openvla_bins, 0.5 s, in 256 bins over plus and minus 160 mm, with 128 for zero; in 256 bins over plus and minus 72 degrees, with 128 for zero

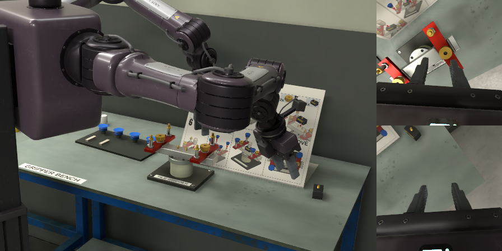R 243 108 1326, 36 76 54, 52 31 -79, 44. L 38 8 1556, 0 93 37, 41 33 -85, 39. Base. Camera 714, 3 -94 -35

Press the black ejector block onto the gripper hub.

180 137 204 132 97 113 102 60 98 175 134 112 113 91 128 128 128
